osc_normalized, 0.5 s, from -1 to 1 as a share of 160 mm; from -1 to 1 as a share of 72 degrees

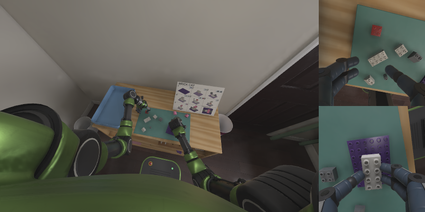R 445 -57 73, -4 0 -100, -98 21 4, 25, tips 0 -21 144, 12 22 146, -12 22 146. L 520 240 143, 0 0 -100, 13 -99 0, 46, tips 0 32 145, 12 -31 146, -12 -31 146. Base. Camera 99 13 984, 51 10 -85, 19 -98 0

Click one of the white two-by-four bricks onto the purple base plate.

[-0.002, 0.004, -0.077, 0.000, 0.000, 0.000, 0.83, 0.000, -0.007, 0.006, 0.000, -0.008, -0.009, 0.000, 0.000, 0.000, 0.002, 0.001, -0.002, 0.000, 0.000, 0.000, 0.27, 0.000, 0.000, 0.000, 0.000, 0.000, 0.000, 0.000, 0.000, 0.000, 0.000, 0.000, 0.000]
